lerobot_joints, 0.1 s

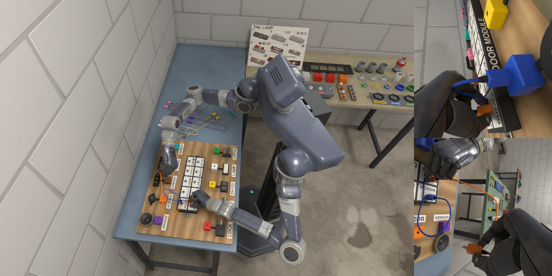R joints 39 74 -75 93 89 -55 -79, 555 -36 237, 66 18 -72, -33 94 -6, 2, tips 15 34 124, 16 57 125, 7 45 63, -10 43 56, -22 42 51. L joints 73 49 -117 108 52 -24 -70, 451 67 52, 73 -12 -67, 11 99 -6, 0, tips 14 -39 123, 16 -61 126, 6 -45 62, -10 -43 56, -22 -42 51. Torso joints 648. Base. Camera 535 609 1289, -18 -59 -79, -96 29 0
{"right_j1.pos": 39.4, "right_j2.pos": 73.8, "right_j3.pos": -74.7, "right_j4.pos": 93.2, "right_j5.pos": 88.8, "right_j6.pos": -55.5, "right_j7.pos": -78.9, "right_grip.pos": 2, "right_thumb_x.pos": 15.3, "right_thumb_y.pos": 33.6, "right_thumb_z.pos": 124.1, "right_index_x.pos": 16.0, "right_index_y.pos": 56.8, "right_index_z.pos": 125.4, "right_middle_x.pos": 6.6, "right_middle_y.pos": 44.6, "right_middle_z.pos": 63.1, "right_ring_x.pos": -10.4, "right_ring_y.pos": 43.2, "right_ring_z.pos": 55.7, "right_little_x.pos": -22.2, "right_little_y.pos": 41.9, "right_little_z.pos": 50.8, "left_j1.pos": 73.2, "left_j2.pos": 48.5, "left_j3.pos": -117.0, "left_j4.pos": 108.2, "left_j5.pos": 51.9, "left_j6.pos": -23.7, "left_j7.pos": -70.0, "left_grip.pos": 0, "left_thumb_x.pos": 13.8, "left_thumb_y.pos": -38.5, "left_thumb_z.pos": 122.9, "left_index_x.pos": 16.2, "left_index_y.pos": -60.9, "left_index_z.pos": 126.2, "left_middle_x.pos": 6.4, "left_middle_y.pos": -45.3, "left_middle_z.pos": 62.5, "left_ring_x.pos": -9.9, "left_ring_y.pos": -43.3, "left_ring_z.pos": 55.6, "left_little_x.pos": -21.8, "left_little_y.pos": -41.8, "left_little_z.pos": 50.6, "t1.pos": 648.4, "forward.pos": 0.0, "left.pos": 0.0, "turn_left.pos": 0.0}

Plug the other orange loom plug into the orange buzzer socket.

{"right_j1.pos": 39.4, "right_j2.pos": 73.7, "right_j3.pos": -74.8, "right_j4.pos": 93.3, "right_j5.pos": 88.7, "right_j6.pos": -55.4, "right_j7.pos": -78.9, "right_grip.pos": 0, "right_thumb_x.pos": 17.9, "right_thumb_y.pos": 52.4, "right_thumb_z.pos": 117.8, "right_index_x.pos": 18.8, "right_index_y.pos": 39.9, "right_index_z.pos": 118.2, "right_middle_x.pos": 6.6, "right_middle_y.pos": 44.6, "right_middle_z.pos": 63.1, "right_ring_x.pos": -10.7, "right_ring_y.pos": 42.8, "right_ring_z.pos": 55.3, "right_little_x.pos": -21.5, "right_little_y.pos": 41.0, "right_little_z.pos": 51.3, "left_j1.pos": 73.5, "left_j2.pos": 48.5, "left_j3.pos": -117.1, "left_j4.pos": 108.5, "left_j5.pos": 51.8, "left_j6.pos": -23.7, "left_j7.pos": -70.0, "left_grip.pos": 0, "left_thumb_x.pos": 17.3, "left_thumb_y.pos": -57.9, "left_thumb_z.pos": 114.7, "left_index_x.pos": 20.2, "left_index_y.pos": -32.9, "left_index_z.pos": 113.7, "left_middle_x.pos": 6.4, "left_middle_y.pos": -45.4, "left_middle_z.pos": 63.5, "left_ring_x.pos": -10.0, "left_ring_y.pos": -42.9, "left_ring_z.pos": 56.5, "left_little_x.pos": -21.1, "left_little_y.pos": -41.0, "left_little_z.pos": 51.2, "t1.pos": 648.6, "forward.pos": 0.0, "left.pos": -0.1, "turn_left.pos": 0.0}
